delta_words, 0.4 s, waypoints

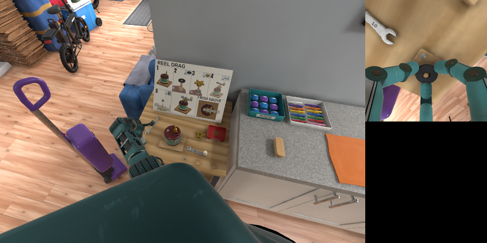R -231 778 439, 0 100 0, -19 0 -98, 28, tips 0 -21 152, 19 11 152, -20 12 152. Base. Head 66 54. Camera 807, 0 81 59, 100 0 0

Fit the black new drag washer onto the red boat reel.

R right 29 up 46 away 3 cw 3 close 15t500510496i487493494m513493494
